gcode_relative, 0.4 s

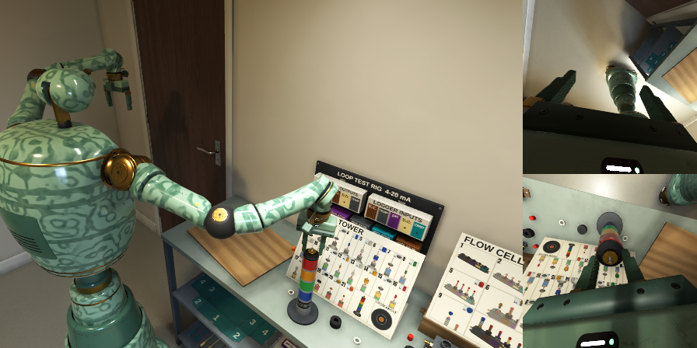R 210 -766 288, -1 0 -100, -13 99 1, 40. L 518 286 507, 0 0 -100, 0 -100 0, 110. Base. Camera -561 -900 943, 82 34 -46, 40 -91 4

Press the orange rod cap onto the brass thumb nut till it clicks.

T1 G91 G1 X0.5 Y0.7 Z2.1 A0.1 B0.0 C46.0 S39.8
